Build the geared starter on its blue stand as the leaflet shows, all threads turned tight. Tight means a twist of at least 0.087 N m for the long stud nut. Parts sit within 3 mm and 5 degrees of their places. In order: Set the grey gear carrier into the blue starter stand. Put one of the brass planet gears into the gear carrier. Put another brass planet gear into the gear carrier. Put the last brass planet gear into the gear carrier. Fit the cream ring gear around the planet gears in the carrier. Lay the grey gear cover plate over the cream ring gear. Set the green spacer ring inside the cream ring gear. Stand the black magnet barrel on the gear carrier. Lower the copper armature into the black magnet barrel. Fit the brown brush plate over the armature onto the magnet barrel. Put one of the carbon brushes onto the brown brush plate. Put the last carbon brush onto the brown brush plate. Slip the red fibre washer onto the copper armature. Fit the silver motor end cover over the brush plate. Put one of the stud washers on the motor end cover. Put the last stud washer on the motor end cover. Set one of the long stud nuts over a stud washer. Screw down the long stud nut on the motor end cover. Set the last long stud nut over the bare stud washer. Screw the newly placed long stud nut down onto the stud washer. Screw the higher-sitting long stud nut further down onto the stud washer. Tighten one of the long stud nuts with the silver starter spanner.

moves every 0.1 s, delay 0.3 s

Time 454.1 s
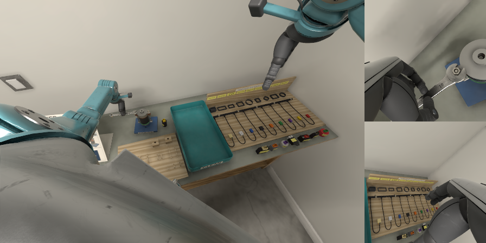C552 R557552330500600500555500584096t515488623i521606624m504606625e594535266 L414660387505592461529461413001t519466606i519443608m507455563e421590314

L500499503
L500500503500503500500
L500500503500503500500
L500500503500503500500
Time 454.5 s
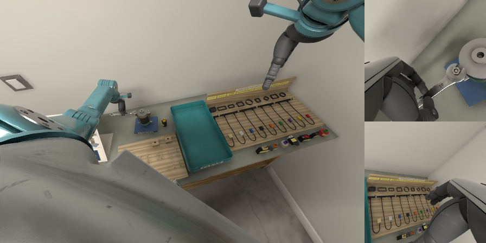C552 R557552330500600500555500584096t515488623i521606624m504606625e594535266 L414660387504592461525461411001t519466606i519443608m507455563e421589315

L501500503501503500500
hold
hold
hold
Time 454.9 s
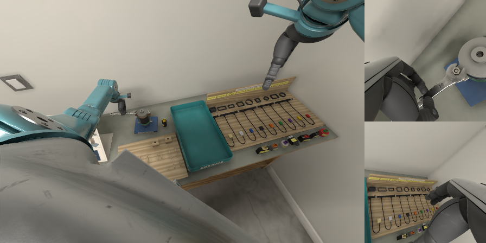C552 R557552330500600500555500584096t515488623i521606624m504606625e594535266 L414661388502592460522461411001t519466606i519443608m507455563e421589315

L501500500499499500500
L501500500499498500500
L501500499500497500500
L501500498500497500500
L501500498500496499500
